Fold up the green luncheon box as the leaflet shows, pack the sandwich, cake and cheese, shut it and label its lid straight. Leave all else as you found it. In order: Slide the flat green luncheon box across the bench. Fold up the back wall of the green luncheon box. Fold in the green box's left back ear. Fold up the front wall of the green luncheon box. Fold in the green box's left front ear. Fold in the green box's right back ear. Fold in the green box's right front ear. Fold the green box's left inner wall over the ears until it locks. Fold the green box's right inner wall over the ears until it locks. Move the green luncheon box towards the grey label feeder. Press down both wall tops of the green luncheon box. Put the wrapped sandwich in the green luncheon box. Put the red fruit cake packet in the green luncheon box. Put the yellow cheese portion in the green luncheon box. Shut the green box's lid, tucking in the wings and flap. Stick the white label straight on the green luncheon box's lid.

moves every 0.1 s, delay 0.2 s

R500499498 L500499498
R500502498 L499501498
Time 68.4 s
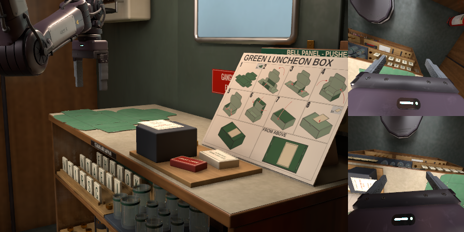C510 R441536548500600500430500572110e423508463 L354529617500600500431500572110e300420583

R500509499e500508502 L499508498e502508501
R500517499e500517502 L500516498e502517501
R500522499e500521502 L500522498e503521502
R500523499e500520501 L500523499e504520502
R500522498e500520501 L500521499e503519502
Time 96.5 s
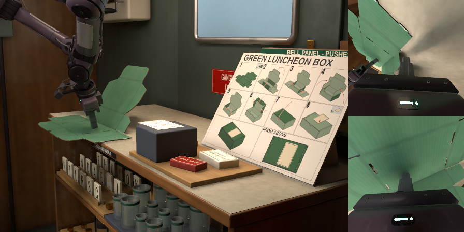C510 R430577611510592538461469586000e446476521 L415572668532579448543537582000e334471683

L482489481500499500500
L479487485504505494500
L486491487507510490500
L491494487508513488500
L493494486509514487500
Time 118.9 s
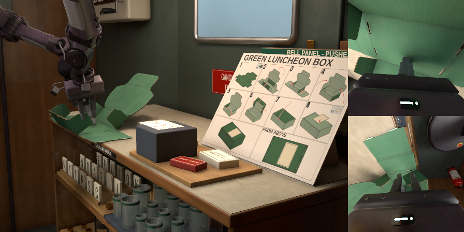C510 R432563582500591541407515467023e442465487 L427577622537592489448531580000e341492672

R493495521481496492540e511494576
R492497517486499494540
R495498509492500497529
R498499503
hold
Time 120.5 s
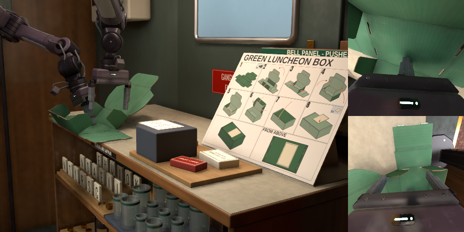C510 R445560599493600496415492448110e447461536 L427577622537592488448531580000e341492671

R480499487e503497486
R479502486501500499500e503502490
R480504487e502502491
R482506489501500499500e501506493
R489507493502500496500e501506491
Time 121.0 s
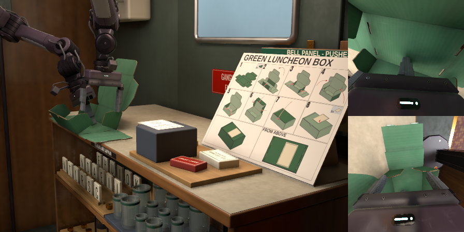C510 R437561595491599494416489448110e448458533 L427577622538592488449531580000e341492672

R495506497503500495500e500509493
R506503503503500495500e500505497
R513504509503500495484 L496504500501501501500
R509506510 L494486501508505504500
R501509508501500499471 L490466503515510507510
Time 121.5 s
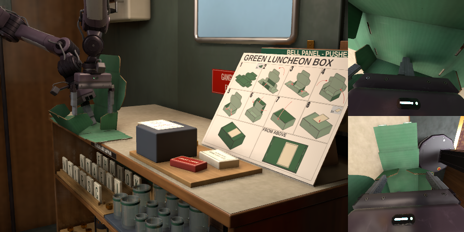C510 R433562592497600498415496447110e448460529 L427577622538592488449531580000e341492671

R495512506 L490453506518511507506e528477499
R493513506499500502471 L486454510518509506518e526476499
R494512506 L477469520513504503500e503483508
R494510506500500501500 L468487531508499499529e476490518
L462497537505496497500
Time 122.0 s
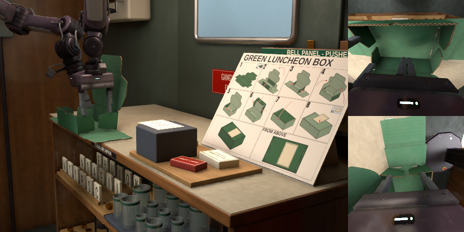C510 R435563598501600501415501447071e448461533 L423560624529596507459506591006e351484671

L461500537503495496540
L462502536502495496529
R498508501 L464503535502495496528
L464507532503495495500
L465512528503496494504
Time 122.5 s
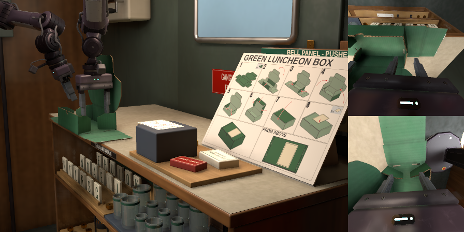C510 R434564599501600500415501447070e447461535 L404557642533593518453500588050e329480682

L470517521504498493500e450482501
L475520514504499492500
L479522509504499492500
L481524507505499492500
L482525505505500492500
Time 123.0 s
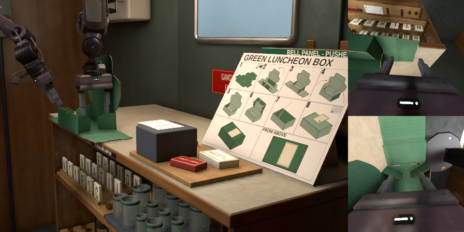C510 R434564599501600500415501447070e447461535 L386565656542587526447500585068e300471684

L482526504505500492500
L480530505505500491500
L481531506506500490500
L496525510505500492500
L511518512503500495500
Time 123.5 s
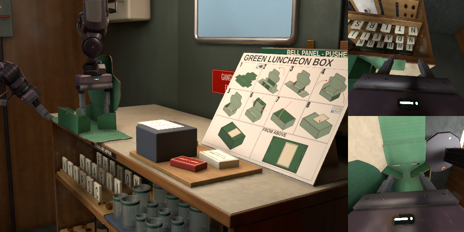C510 R434564599501600500415501447070e447461535 L376577659552579533446500584068e295476681

L515512510502500497500
L511507506501500498500e510506500
hold
L502500500
hold
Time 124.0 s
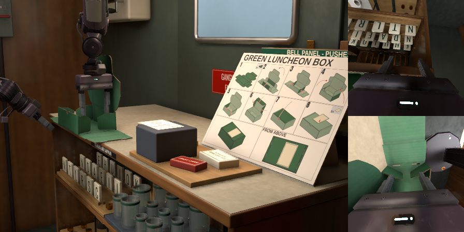C510 R434564599501600500415501447070e447461535 L377589664560570538447500585068e301484679

hold
R499508500501501501508 L498481503
R498508500 L496463505
R499508500501500500500 L498457501499499502500
L503459496497499505500
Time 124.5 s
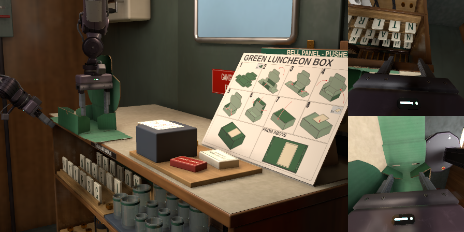C510 R434564599500600500415500447070e447461535 L376583666560570538446500584068e299482680

L508462492495500507500
L510466488494500508500
R499509498 L511469484495500508500
L512474481496500507500
L514479479496499506500
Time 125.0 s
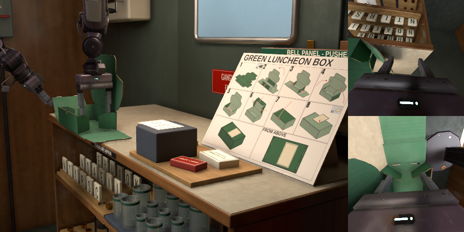C510 R434563600501600500415501448078e447461535 L379563662551579532446500584068e289467682

L515480478496499506500e532508509
L516482476496500506500
L518485474496500507500
L518489473496499507500
L518493476497499507500
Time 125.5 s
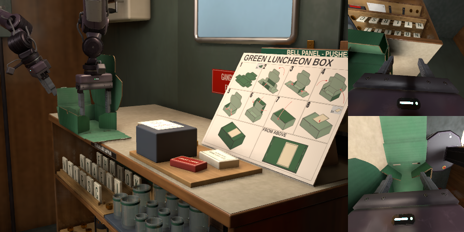C510 R434564600501600500415501448078e447461535 L386552650542587525447501585068e301468685

L516497480497499507500
L516500483496499506500e541500495
L516504484496499506500e537495496
L517508485496499507500e535495495
L517511486495500507500e531493493
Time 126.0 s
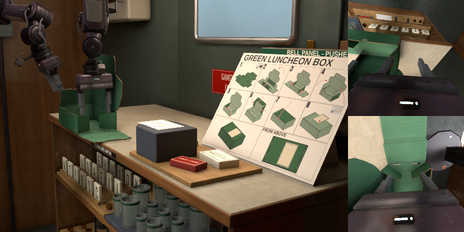C510 R434564600501600500415501448077e447461535 L394550639531593520446500584067e327475684

L517514488496500506500e527494493
L515517491496500506500e523497492
L511519494496499506500e516502493
L508521496497499505497e510507494
L505524497e506510494
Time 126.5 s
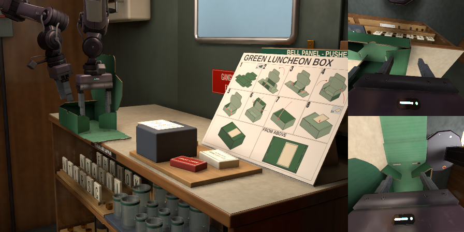C510 R434564600501600501415501448077e447461535 L402557634520597513447500584067e343472680

L503524497500500500484
L501521498
L499519499500500500468
L498522502
L498522502500500500490
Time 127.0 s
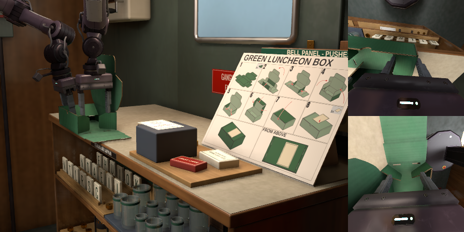C510 R434564600501600501415501448077e447461535 L405570632516598510446500584049e346477677

L498517501500500500485
L498507501500500500474
L498503501
L498503501
L498502501
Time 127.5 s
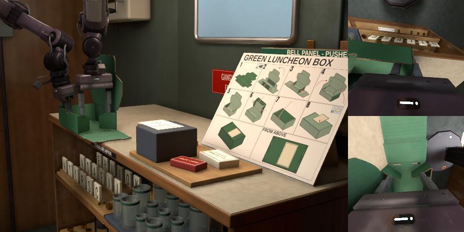C510 R434564600501600500415501448077e447461535 L403576635516598509446501584024e344480677

L498501501
L498500500
L500499498
hold
L502500497
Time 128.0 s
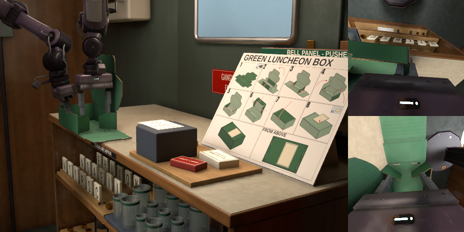C510 R434564600501600500415501447078e447461535 L402576636516598510447500585010e342479678

L502503497500499500497
L502506497
L502509497499499500505
L502510497
L501510497
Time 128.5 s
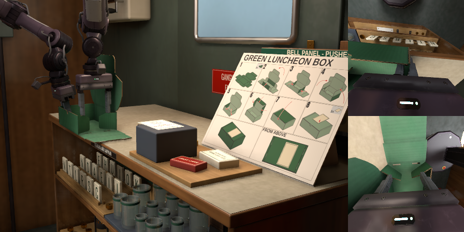C510 R434564600501600500415501447078e447461535 L402576636516598510447500585010e343480678

hold
L501508497500499500500
hold
hold
hold
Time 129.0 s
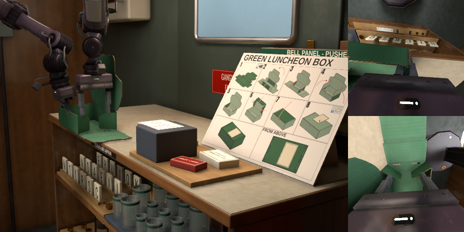C510 R434564600501600500415501447077e447461535 L402577636515598510447500585010e343480677

hold
R503495487503506500497 L501505497499499500490
R506483476505514499500 L501503497
R507484470508521498500
R505492468511525497494
R503498468511527497500
R503499469511528497500 L499502498500500500500
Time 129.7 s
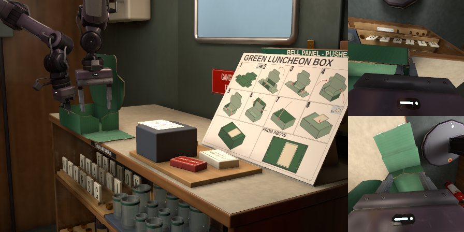C510 R436559592503600506407505465074e449460521 L403577636515598510446500584009e343480677

R503499470511528497500e490502451
R503500469511527497497e486501454
R503504469512526496500e482503453
R502509470513526496500 Le504498499
R500515473513525496500
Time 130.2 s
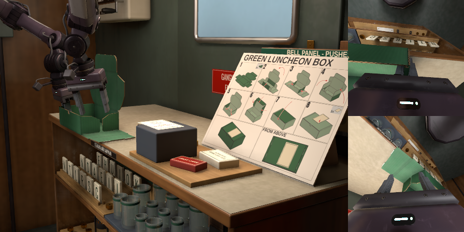C510 R438559573519595524404513523069e445462492 L403577636515598510446500584009e343480677

R499521476513523495500e474514464
R498525480513519494500e475518472
R499527482511516494500e483519485
R499528484511514494500e490523497
R497531484512515493500e491532504
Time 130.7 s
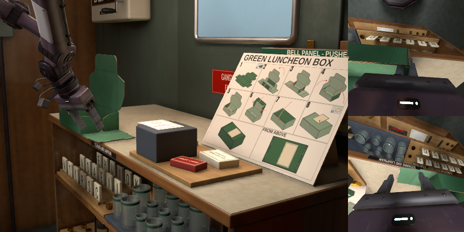C510 R438569560539586534424509564069e432467471 L403577635515598510446500584009e343480678

R497533483513516492500e489541510
R503529491511513493500
R513522504508509495500
R516514510505505497500
R512509509503503498500
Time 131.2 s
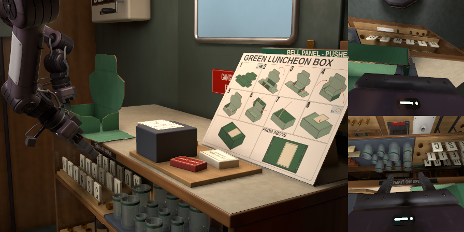C510 R439585552558573536445502584069e426483473 L403577635515598510446500584009e343480677

R506504505
hold
hold
R506480499500498500500
R511460498500497500500
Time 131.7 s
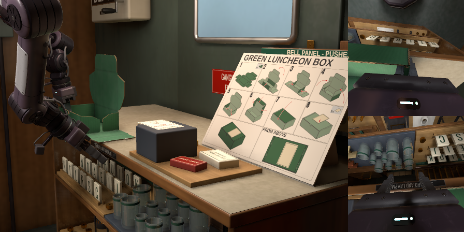C510 R444589555561570537449500586069e427488477 L403577635515598510446500584009e344480677

R506454501498498502500
R500455507497500504500
R494464510496500507500
R492469514496500507500
R490472516496500507500
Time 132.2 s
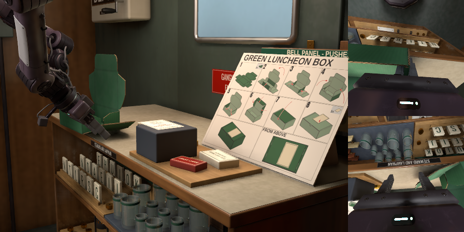C510 R446569556556575536447500585069e426475467 L403577635516598509445501584009e343480678

R488476517496500507500e510494508
R488481518496500507500e515503517
R487483520497500506500e517511525
R486484520496500506500e521517534
R484485524496500507500e524520548
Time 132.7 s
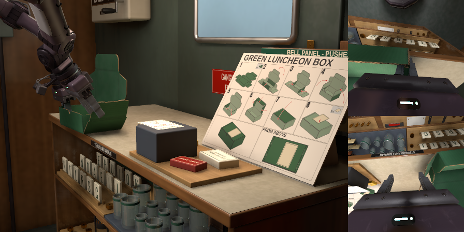C510 R442557563547583530446500584069e429470469 L403577635515598509445501583009e343480677

R483488529496501507500e527518560
R485492528495501506500e524512559
R488496524495501506500e517504550
R490499522496501506500e513497541
R493502521496500506500e511493536
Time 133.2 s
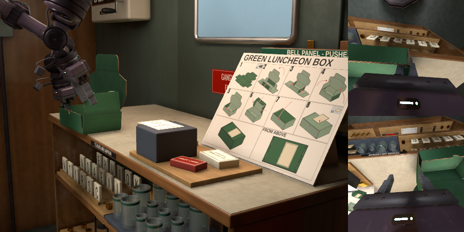C510 R434550576536590524446499584069e441478493 L403577635515598510445500584009e343480677

R495506521496500507500e508492532
R496510522496500507500e506492530
R498513521496500507500e505492526
R499515518496501506500e504493524
R500518514497501506500e502494520
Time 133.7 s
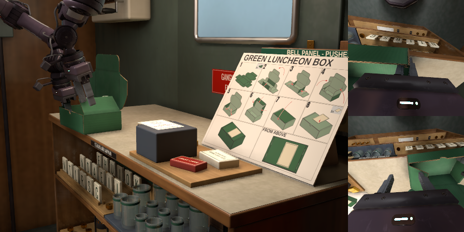C510 R431553587525596516446500584069e446475512 L403577636515598510444500583009e343480677

R501521510497500505496e500500515
R500523506498500503500
R499524503499500501482
R498521501500500500500
R499519500501500500467
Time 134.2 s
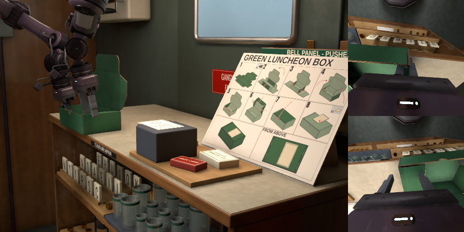C510 R431565594515598509447500584069e446474522 L403577636515598510445500584009e344480677

R500521498500500500500
R501523496500500500460
R501516495500500499460
R502506495500500499460
R502500496500500500466
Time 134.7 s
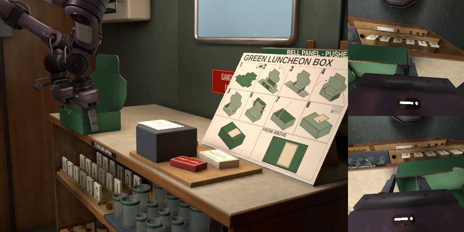C510 R431576594515598510446499584049e444480522 L403577636515598510446500584009e343480677

R503498495
R503498494
R504497494
R503497495
hold
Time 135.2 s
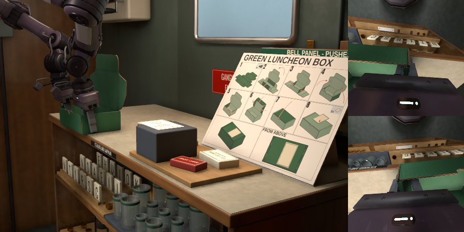C510 R432576593514598511446498584022e444480520 L403577635516598509446501584009e344480677

R499497502
hold
R499500501
R499504501
R499506501
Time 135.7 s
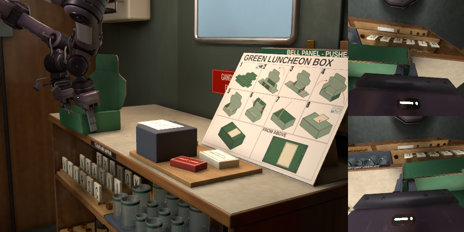C510 R432576592515598509446501584009e445480520 L403577635515598509446500584009e343480677

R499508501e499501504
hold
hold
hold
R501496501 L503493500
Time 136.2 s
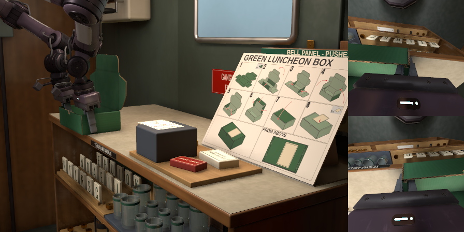C510 R433577592515598510446500584010e445479520 L403577635515598510446500584009e344480677

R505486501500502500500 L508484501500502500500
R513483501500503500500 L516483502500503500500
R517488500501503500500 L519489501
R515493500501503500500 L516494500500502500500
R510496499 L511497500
